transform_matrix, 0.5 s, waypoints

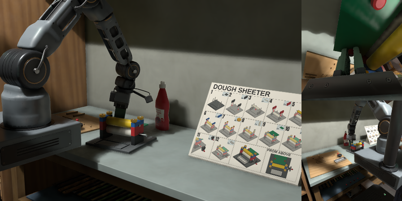R 467 20 78, -12 13 -98, -77 -64 0, 12. Base. Camera -605 -1067 483, 74 64 -22, 66 -75 0
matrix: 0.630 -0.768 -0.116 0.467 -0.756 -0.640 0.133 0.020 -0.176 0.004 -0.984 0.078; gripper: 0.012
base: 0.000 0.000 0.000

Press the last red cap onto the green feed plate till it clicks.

matrix: 0.630 -0.768 -0.115 0.467 -0.757 -0.640 0.132 0.019 -0.175 0.004 -0.984 0.067; gripper: 0.000
